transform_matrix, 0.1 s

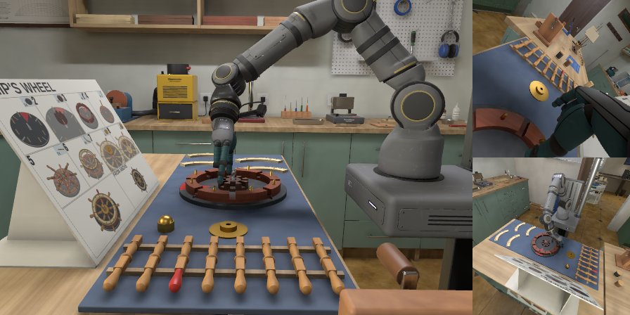R 482 104 81, -1 3 -100, 16 99 3, 53, tips 13 -4 104, 13 86 105, 5 37 63. Base. Camera 450 808 268, 1 -98 -21, -100 -2 1
matrix: -0.987 0.162 -0.010 0.482 0.162 0.986 0.033 0.104 0.015 0.031 -0.999 0.081; gripper: 0.053; thumb: 0.013 -0.004 0.104; index: 0.013 0.086 0.105; middle: 0.005 0.037 0.063
base: 0.000 0.000 0.000

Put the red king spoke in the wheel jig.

matrix: -0.959 0.281 -0.011 0.487 0.281 0.959 0.027 0.133 0.018 0.022 -1.000 0.088; gripper: 0.035; thumb: 0.013 0.009 0.091; index: 0.013 0.074 0.097; middle: 0.005 0.037 0.062
